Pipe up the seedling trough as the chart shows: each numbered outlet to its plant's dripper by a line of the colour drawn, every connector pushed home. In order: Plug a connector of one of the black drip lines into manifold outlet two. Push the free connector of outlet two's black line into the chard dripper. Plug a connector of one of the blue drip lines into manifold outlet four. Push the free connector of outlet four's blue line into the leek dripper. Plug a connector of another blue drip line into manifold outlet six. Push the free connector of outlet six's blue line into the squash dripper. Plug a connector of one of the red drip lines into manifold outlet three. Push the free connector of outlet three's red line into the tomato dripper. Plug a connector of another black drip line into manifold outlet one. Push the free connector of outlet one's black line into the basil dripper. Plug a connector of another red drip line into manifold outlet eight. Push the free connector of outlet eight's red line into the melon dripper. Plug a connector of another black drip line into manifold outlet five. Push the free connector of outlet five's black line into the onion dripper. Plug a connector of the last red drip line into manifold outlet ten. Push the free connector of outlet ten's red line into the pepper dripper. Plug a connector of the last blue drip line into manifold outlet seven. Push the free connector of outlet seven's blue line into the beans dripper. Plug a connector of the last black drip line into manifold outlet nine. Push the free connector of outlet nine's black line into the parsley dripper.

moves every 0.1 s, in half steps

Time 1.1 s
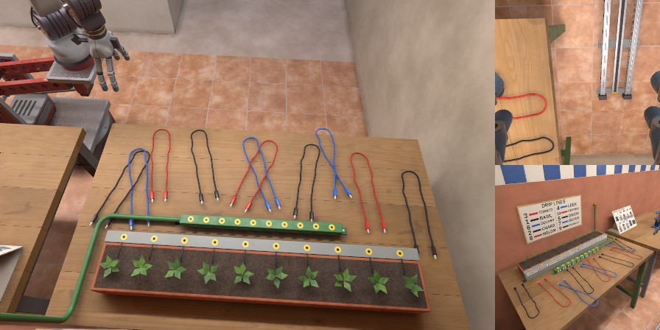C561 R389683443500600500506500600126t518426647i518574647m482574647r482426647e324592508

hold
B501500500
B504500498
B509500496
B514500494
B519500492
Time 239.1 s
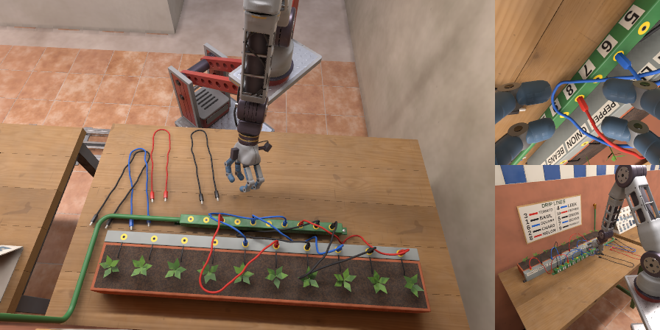C561 R496710349488584448562465430040t518472631i518528631m482528631r482472630e512569417

R451512522541442532500
R452512520540440526500
R449512519540438521500
R450516516541434517500
R450516516540434510500
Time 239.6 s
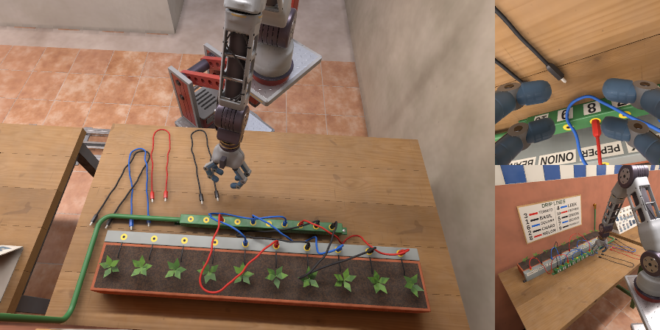C561 R484714355492596474595500468040t518472631i518528631m482528631r482472630e506570416

R451518514538432507500
R457522511536434501500
R463524506531440497500
R476524505524456495500
R486526502514476498500
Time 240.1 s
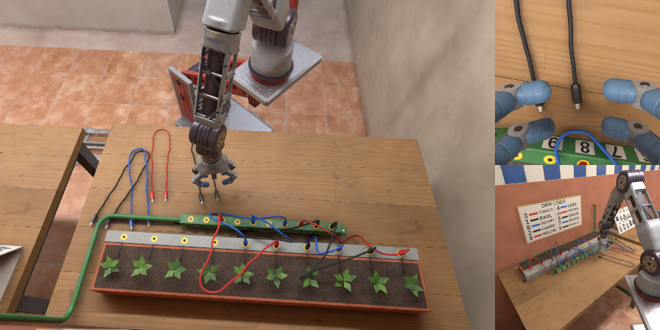C561 R475720358500600499598501517040t518472631i518528631m482528631r482472630e497578409

R494520501506490499500
hold
R500502500
hold
hold
R499512498t500503500i500496500m500497500r500503501
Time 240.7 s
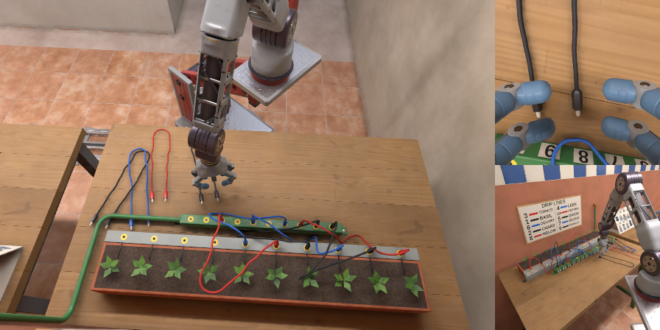C561 R474722358500600500598500520040t518472631i518528631m482528631r482472630e496580407

R498526496t500506500i500493500m500493500r500507501
R498542496499498498500t500509500i500495500m500490500r500510500
R498552496497496499500t500503500i500495500m500495500r500505500
R499552498t500501500i500495500m500495500r500505500
R502542499t500500499
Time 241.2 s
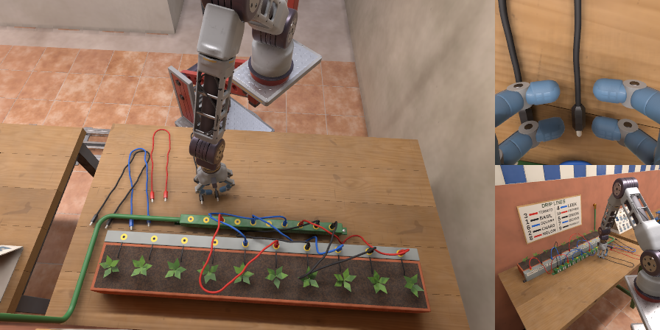C561 R474733357500600499598500521025t518479631i518519631m482519631r482481631e493586401

R502530499t500502500r500502500
R499522498t500499500
R500516500t500503498i500493497m500493497r500507497
R500512500t500501500i500499500m500499500r500500499
Rt500502500i500498499m500498499r500502499
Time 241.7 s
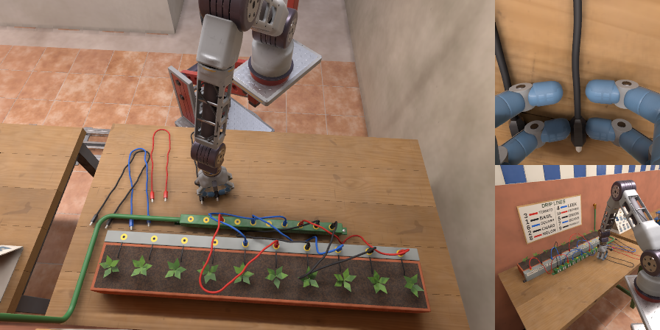C561 R474737357500600499598500521017t518482629i518515629m482515629r482485629e492590398

Rt500504499i500495498m500495498r500506498
Rt500510496i500486493m500486493r500515493
Rt500516492i500478486m500478485r500523485
R501500502t500517491i500477485m500474482r500526482
R501492502m500474483r500527482
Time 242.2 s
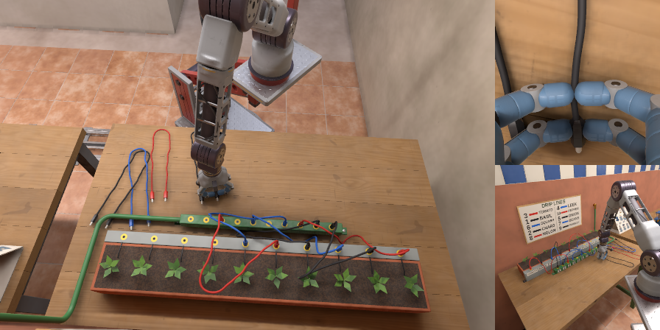C561 R474737357500600499598500521000t518490626i518506625m482511627r482488628e492590398

R500480500t501512494i500482489m500476485r500525484
R500472500r500525484
R500468500t500514492i500480487m500474482r500526482
R500468500t500515491i500478485m500473481r500528481
R500474500t500515490i500477484m500472480r500529480
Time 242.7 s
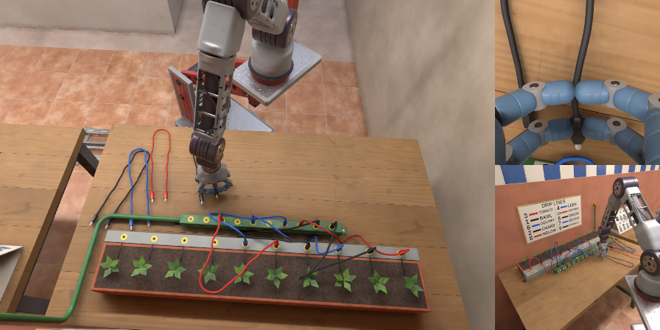C561 R474730357500600499598500521000t519491629i518506628m482510630r482489630e493585402

R500486500t500516488i500476482m500471478r500530478
Rt499517488r500530477
hold
Ri500475481m500470477r500531476
hold
R502488504t500517487
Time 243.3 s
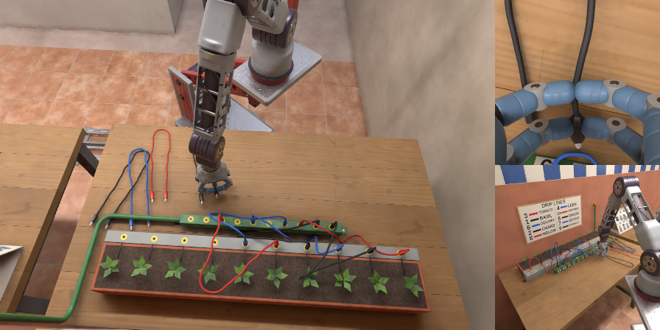C561 R474729357500600499598500521000t518492629i518506628m482510631r482489631e494584403

R505470506i500475480m500470476
R513434514
R524396520
R533366529500508500500r500532475
R540358530500524500500
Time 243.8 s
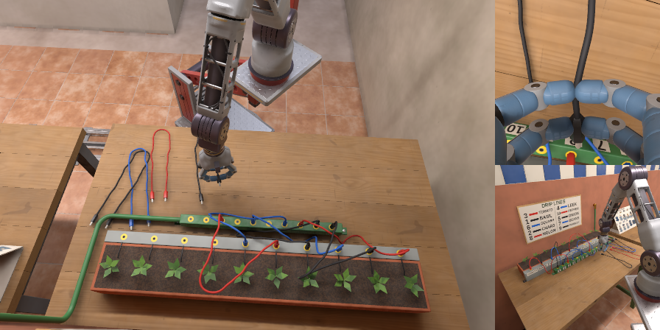C561 R479710361500600498598501520000t518492629i518506629m482510631r482489631e501571416

R546358534501540497500
R548362533501554497500
R550366532503564497500m500469475
R550370532503570497500
R550372532503572497500i500474479
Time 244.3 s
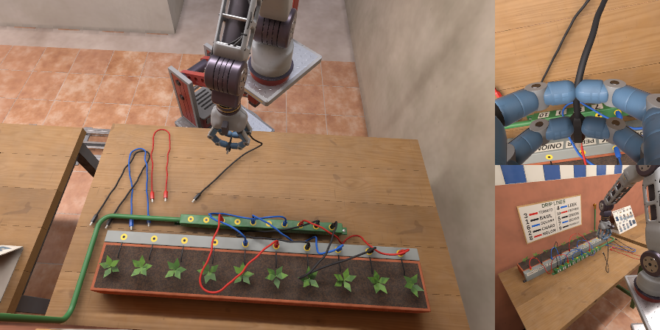C561 R491675369500600498596499473000t518492629i518506629m482510631r482489631e515556444

R552372531501574497500
R552372531501572497500
R553372533503572497500
R553372533503570497500
R555372534504570498500i500474478
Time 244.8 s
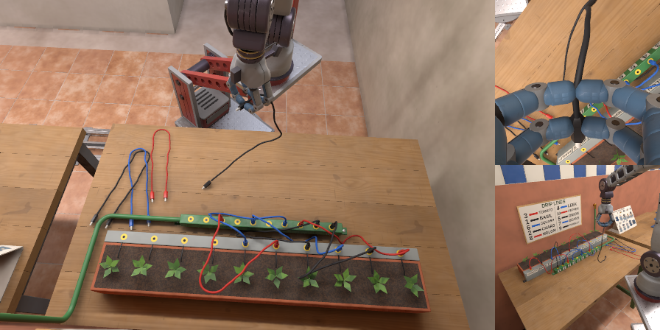C561 R504642377501600498562498421000t518492629i518506629m482510631r482489631e523551467

R556374536504570498500
R559376537503572497500
R559398537501566497500
R554432532501556497500
R542486520502542499500
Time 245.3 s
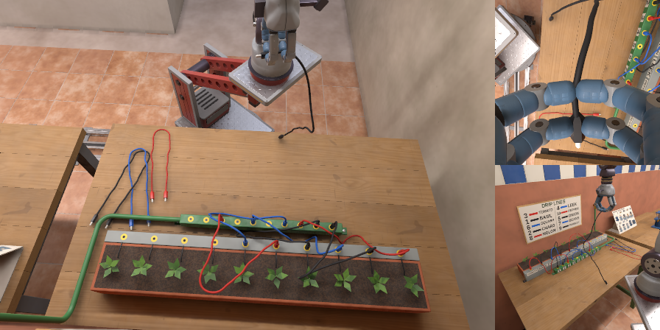C561 R518615386501600498509498400000t518492629i518506629m482510631r482489631e525552482

R530540508504528498500
R519592493501520497500
R511628482501516497500
R504648470500516500500
R500654456500516500500
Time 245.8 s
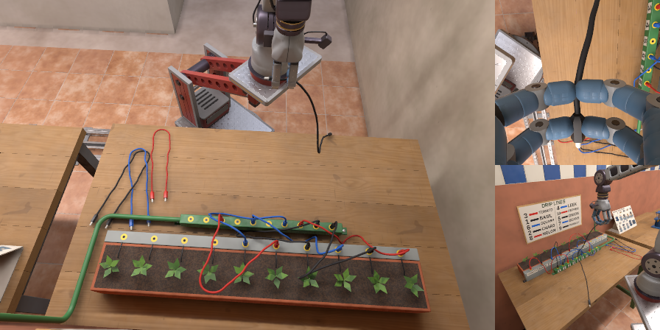C561 R523639384501600500489500401000t518492629i518506630m482510631r482489631e525551476

R497648446498522501500
R497642431497528499500
R496626420488538499500
R494606410472550497500
R493582408454560495500
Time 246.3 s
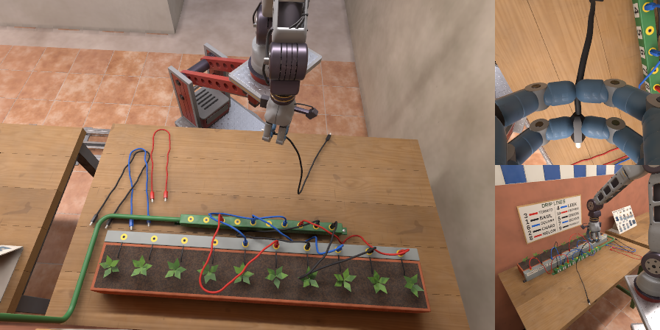C561 R522673366501600492461493408000t518492629i518506630m482510631r482489631e524554449

R493564408440566490500
R494548419439560486500
R495534436446548483500
R498524448451538480500
R495520452451536480500
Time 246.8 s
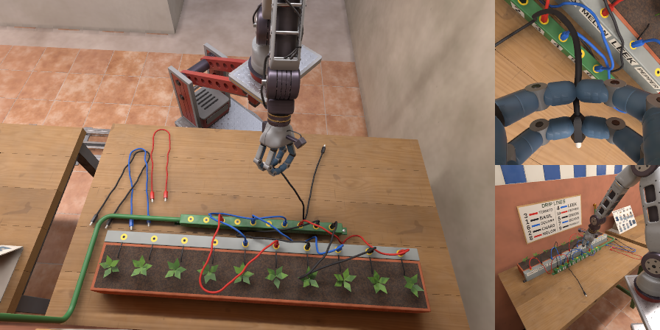C561 R521685347498586449423467446000t518492629i518506630m482510631r482489631e524557439

R495526445444538475500
R497530440437538467500
R499536441434534462500
R498536444434530462500
R496542449437524463500
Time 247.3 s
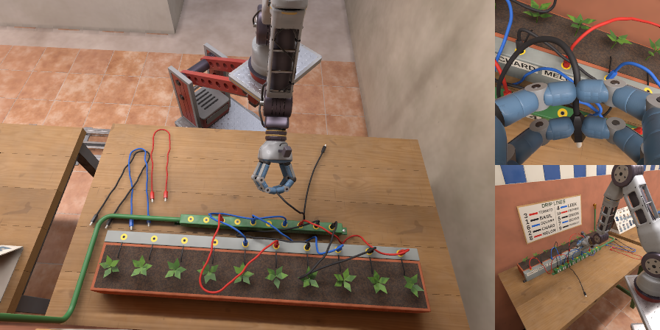C561 R520692332496551414404475490000t518492629i518506630m482510631r482489631e523569415

R496546453436518466500
R495552460437512467500
R497562469442508474500
R496568477450504483500
R499562487468502493500
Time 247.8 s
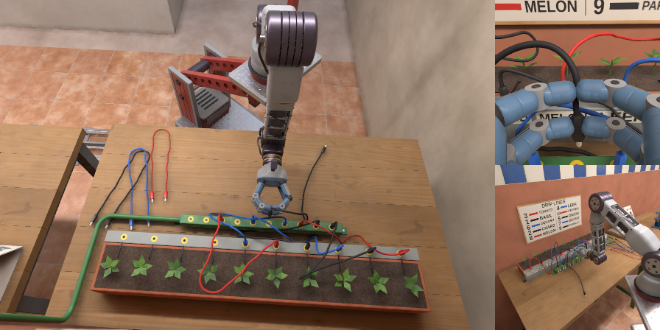C561 R519705323494506400400499506000t518492629i518506630m482510631r482489631e523606381

R499544494
R499522498496500500500
R499510498497500499500
hold
R501500497
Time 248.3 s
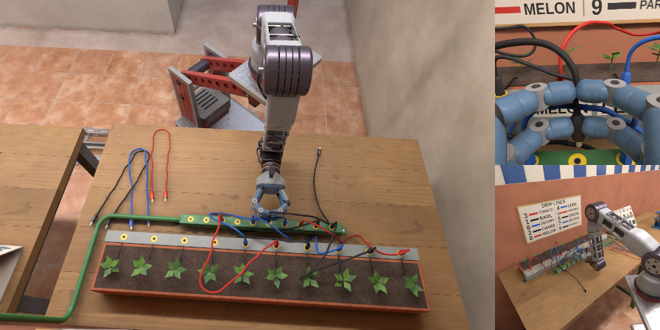C561 R518711323494499400400501506000t518492629i518506629m482510631r482489631e522617375

hold
hold
hold
hold
R502506504502500499500
R502512505
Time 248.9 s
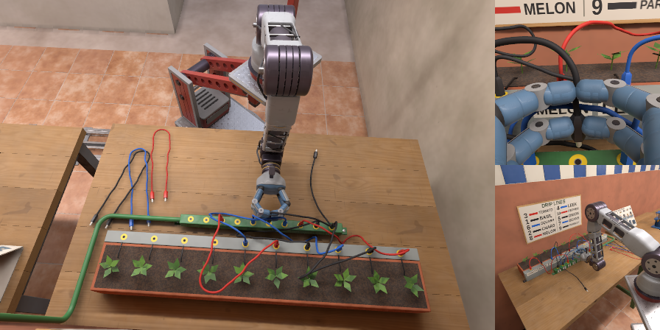C561 R519711322494499400400501506000t518492629i518506629m482510632r482489631e523617375

R503516507504500500500
R502516505
R501514502
R499512498
R498508496
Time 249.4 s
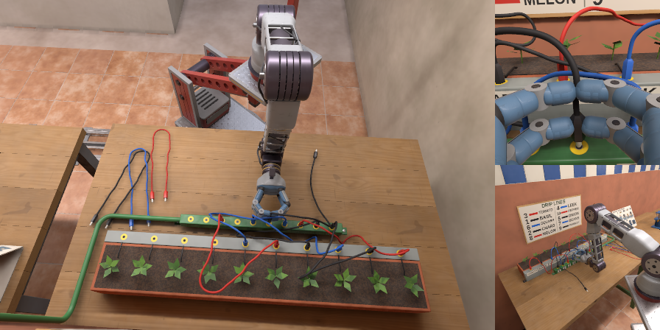C561 R519715323494501400400501506000t518492629i518506629m482510632r482489631e523619374

R500508496
R501510497
R500512500
R501514502
R501520502
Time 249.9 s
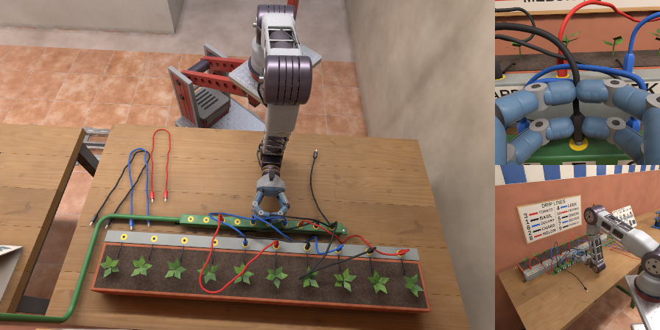C561 R519717323494501400400501506000t518492629i518506629m482510632r482489631e523622373

R501522502m500469474
R499524503
R499520503
R500516504
R502510504
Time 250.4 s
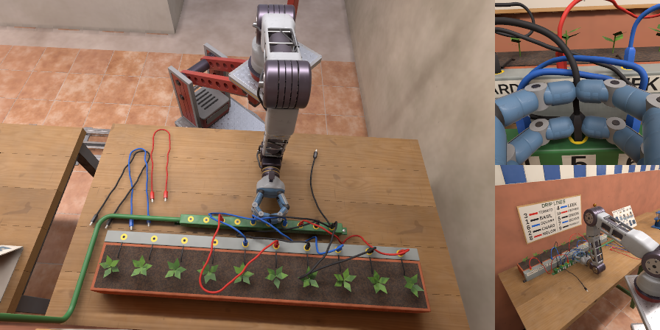C561 R519719323494500400400501506000t518492629i518506629m482510632r482489631e523624373

R501502502
R501498502
R500496500
hold
hold
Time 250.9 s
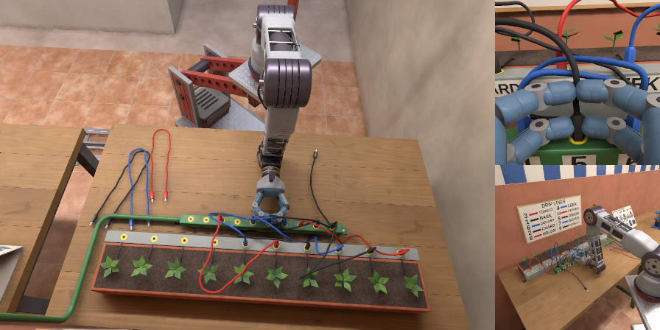C561 R519719323494502400400501506000t518492629i518506629m482510632r482489631e523623373

R500498500t501515488i500476481m500471477r500529477
R501500502t501509494i500486490m500481487r500520487
R502500508t500498500i500502499m500497497r500503497
R501500517t500498501i500504501m500500499r500501499
R500498529t500494501i500507501m500503499r500497499
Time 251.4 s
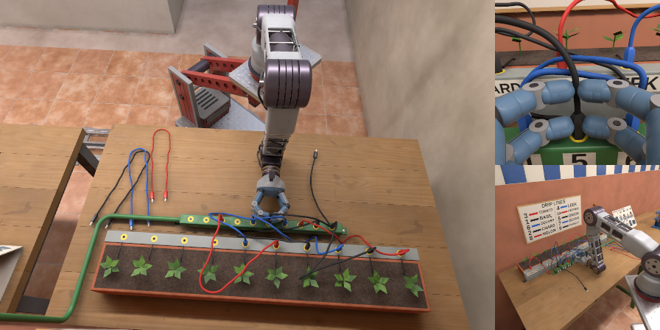C561 R519719324494501400400501506003t518490630i518509630m482512632r482488632e523624373

R501494537504500498500t500497500i500504500m500500497r500500498
R506482532513500494500t500496500i500505500m500504499r500496499
R513466525525498487500t500495500i500506500m500506500r500494500
R529444520535496480500t500492500i500509500m500509500r500491500
R545426521541494475500t500489501i500511500m500511500r500489500
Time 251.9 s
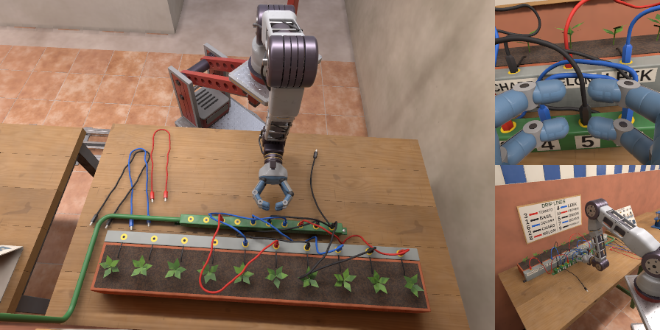C561 R522713331496516401401509506020t519482631i518518631m482517630r482483630e525608380

R561418527544494471500t500490501i500510500m500511500r500489500
R569420535546494470500t500493501i500507500
R574434545549496473500
R573448559553496476500t500499499
R573472572555498481500
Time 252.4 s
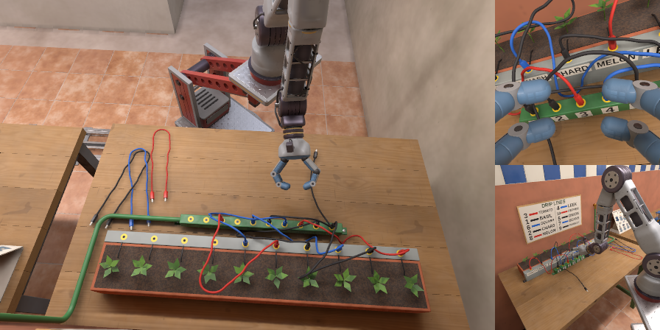C561 R540696341508553416405530510040t519472632i518528631m482528631r482472630e532569415

R566492582555498486500
R561514586558498491500
R553526588557498496500
R549538588555498501500
R543546588554498504500
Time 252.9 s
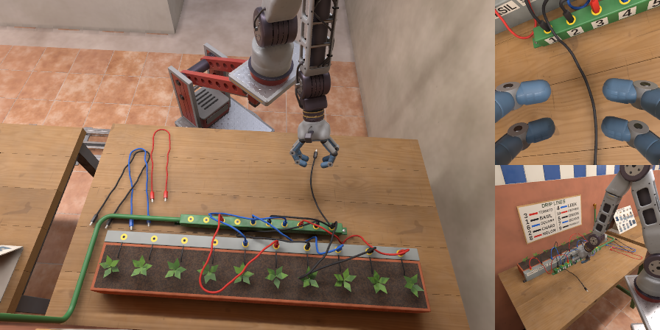C561 R555699364513585449407529524040t519472631i518528631m482528631r482472630e536560434

R539554585556500507500
R535560581556500512500
R532564571551500516500
R527560558547498516500
R515550537534500513500
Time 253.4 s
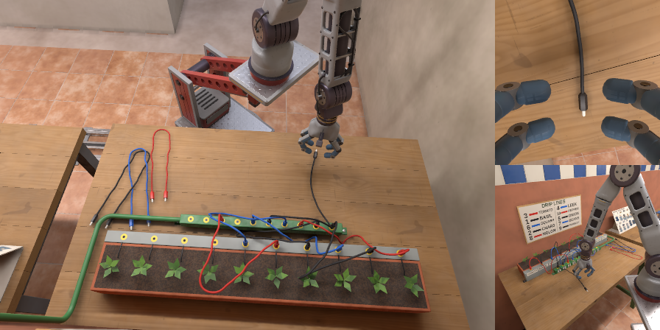C561 R563714384503600491405506532040t519472631i518528631m482528631r482472630e545565426

R507538521519500507500
R503522507508498503500
R501510502
hold
hold
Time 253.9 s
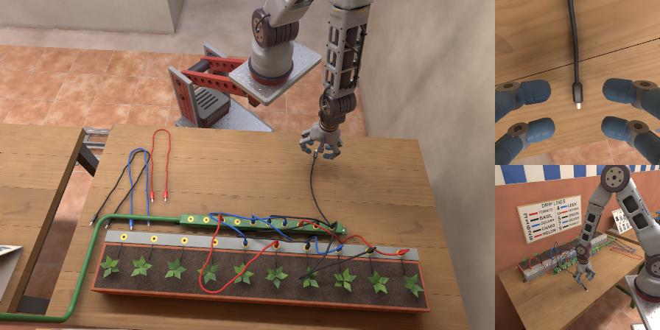C561 R564719387500600500405500532040t519472631i518528631m482528631r482472630e549569421

R499514498t500502500i500499500m500499500r500501500
R501530497500498500500t500506500i500495500m500496500r500504500
R501550497502496499500i500492500m500492500r500508500
R499560498502494499500i500495500
R499560498i500495500
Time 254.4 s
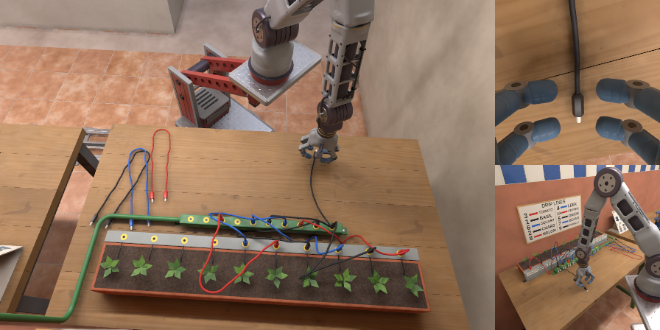C561 R564728387501600501404500529028t519477631i518522631m482522631r482478630e552575413

R500550500t500501500i500496500m500495500r500505500
R500534500t500502500r500503500
R500524500t500503500
R500516500t500499500m500499500
R502512499t500504498i500492497m500493497r500507497
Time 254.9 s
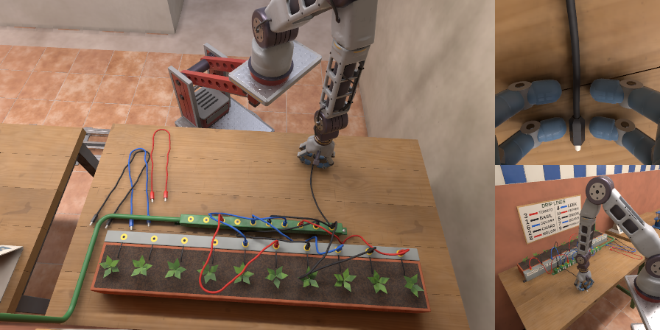C561 R564737387501600501404500529022t519480630i518518630m482517630r482482630e555581406

Rt500509496i500485493m500485492r500516492
Rt500516492i500477486m500477486r500524486
R498504501t500516491i500477484m500476483r500524483
R498496501t500513493i500481487m500474483r500526483
R498486501t500512494i500481488
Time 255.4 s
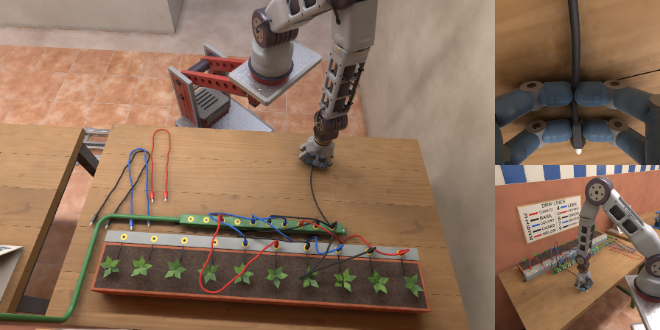C561 R564737387501600501404500529000t519490625i518505624m482511627r482488627e555582406

R500476500t500511496i500483491m500477487r500524487
R500470500t500512494i500481488m500475484r500526484
R500468500t499514492i500479486m500474482r500528482
R500470500t499515490i500478484m500472480r500529480
R500480500t500516490i500477483m500471479r500530479
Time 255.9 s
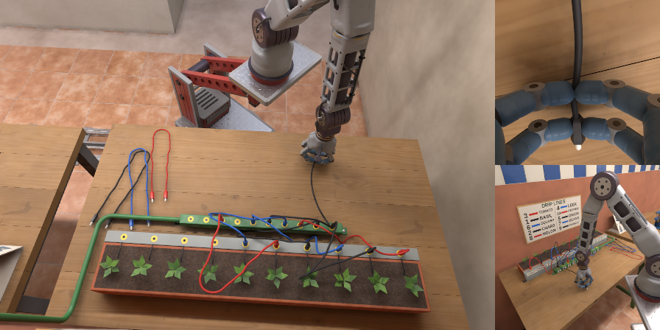C561 R564730387501600501404500529000t518491628i518505627m482510630r482488630e552576411

Rm500471478r500530478
Ri500476482m500471477r500531477
Rt500516488m500470476
R501498497
R499484489495502498500i500475481
R495466474491504495500r500532476
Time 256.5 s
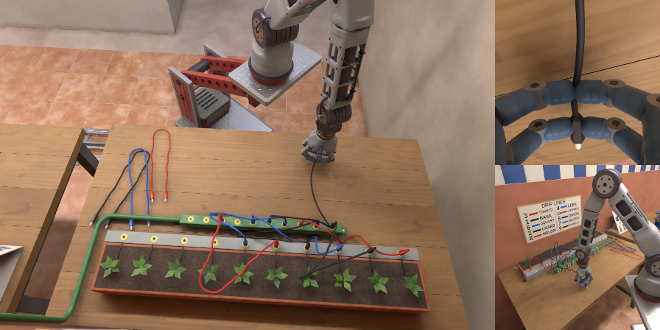C561 R564727385501600499405502530000t519492629i518505628m482510630r482488631e552575413

R480440452484510494500
R464420431478516490500i500475480
R445408422472518491500t500517487
R430410420466516493500r500532475
R419416423461512496500
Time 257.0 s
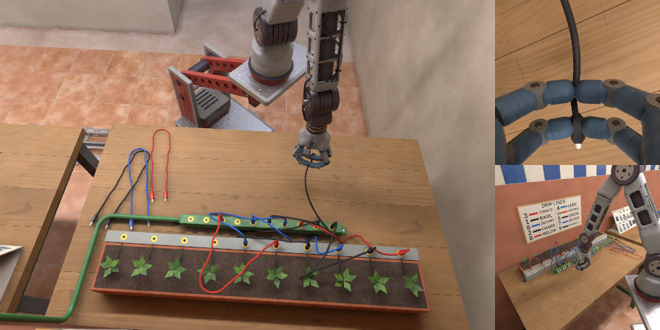C561 R552706367507597476409516539000t519492629i518505628m482510631r482489631e538564426

R409424427455506498500
R404430430453504504500
R396434431452502506500m500469476
R388440433454500510500
R384446434453500513500
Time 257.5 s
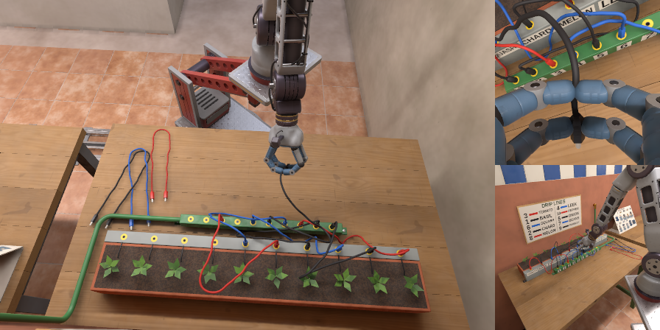C561 R526689348502580440409527532000t519492629i518505629m482510631r482489631e526558437

R382454435455500516500m500469475
R380460436456500518500
R380466436456500520500
R379474437455498523500
R376484436456496524500
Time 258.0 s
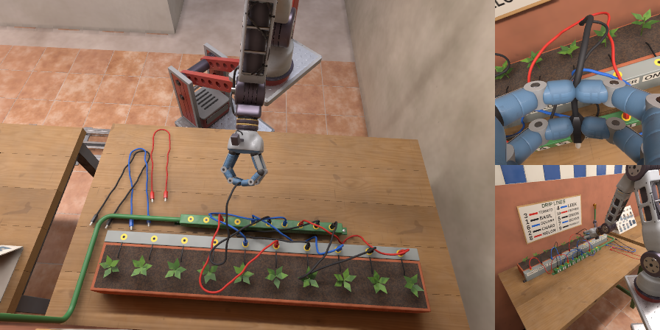C561 R495679332493551415405521521000t519492628i518506629m482510631r482488631e514561430

R376494436456496524500
R378506435456496524500
R380522434454494525500t500516488
R387546431454492523500
R398568435457492522500
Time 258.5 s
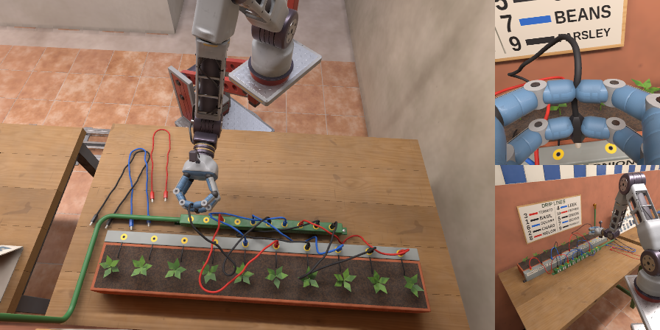C561 R465683315491514401401507510000t519492628i518506629m482510631r482488631e490581409

R425586442466492518500
R450590453476494511500t499516489
R476576467
R489550481
R498524492i500474478
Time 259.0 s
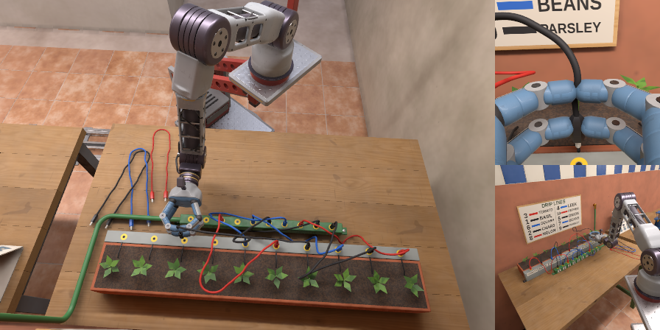C561 R455700306494500400400501506000t519492629i518506629m482510631r482488631e475608394

R500510496500500500500t500516488
hold
hold
hold
hold
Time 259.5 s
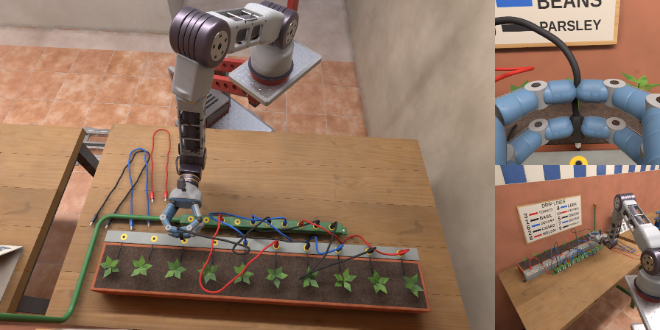C561 R455700306494500400400501506000t519492629i518506629m482510631r482488631e475609393

hold
hold
hold
hold
hold
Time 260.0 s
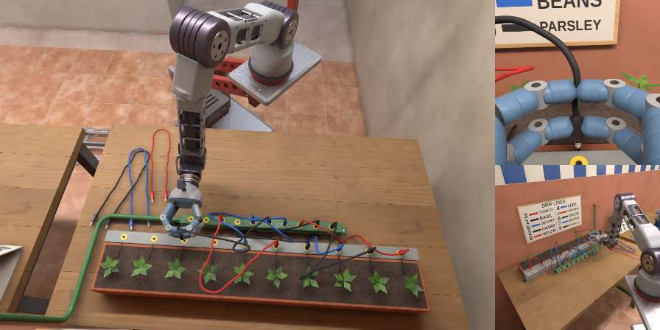C561 R455700306494500400400501506000t519492629i518506629m482510631r482488631e475609393

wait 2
R500510504
R501518506502500499500
R501522506
R500520504502500499500
R500518500
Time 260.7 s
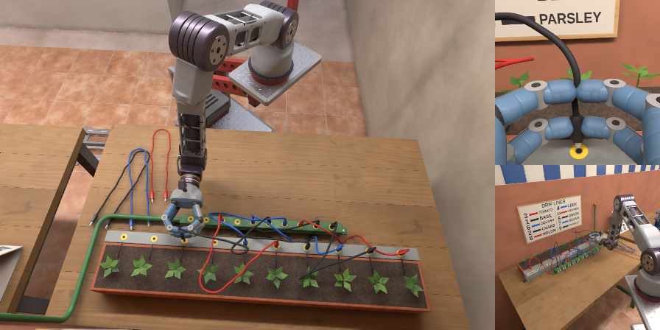C561 R455704307494501400400502506000t519492629i518506629m482510631r482488631e474612392

R498512496
R500508496
R500508496
R501510497
R500512500
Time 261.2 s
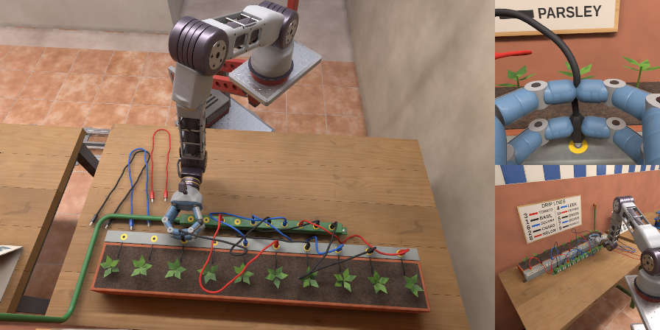C561 R455706306494501400400502506000t519493629i518506629m482510631r482488631e473614391

R501518502
R501522502
R501524502
R501528502
R499522503
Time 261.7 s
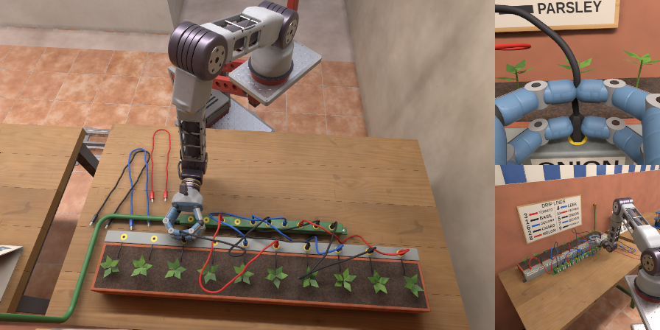C561 R455709306494500400400501506000t519493629i518506629m482510631r482488631e473617390

hold
R501514502
R501506502
R500502500
R500500500
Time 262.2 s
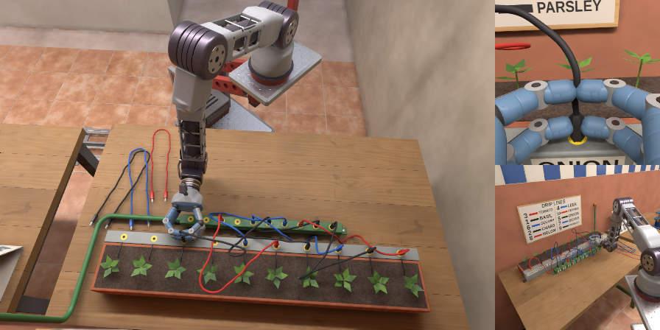C561 R455709306494501400400502506000t519493629i518506629m482510631r482488632e473616390

hold
R500500500
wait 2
R500498500t499514490i500476481m500472478r500530477
R501496502t499508495i500486490m500481487r500520487
R502496508t500497501i500502499m500498497r500504497
R500496515t500497502i500505501m500500499r500501499
R502494528t500493502i500509501m500504499r500497499
